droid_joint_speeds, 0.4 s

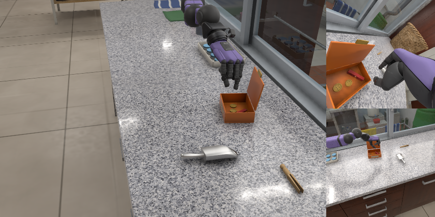R joints 14 -3 109 -32 -53 1, 483 -6 1045, 25 -6 -97, 93 30 22, 11, tips 15 26 122, 15 68 123, 7 36 86, -9 32 78, -18 32 70. Torso joints 502. Base. Camera 1412 -404 1564, -84 16 -52, 20 98 -2

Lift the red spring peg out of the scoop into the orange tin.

[0.10, -0.08, 0.28, -0.02, 0.01, 0.00, 0.88, 0.000, 0.000, 0.000, 0.000, 0.000, 0.000, 0.000, 0.000, 0.000, 0.000, 0.000, 0.000, 0.000, 0.000, 0.000, 0.000, 0.000, 0.000, 0.000]
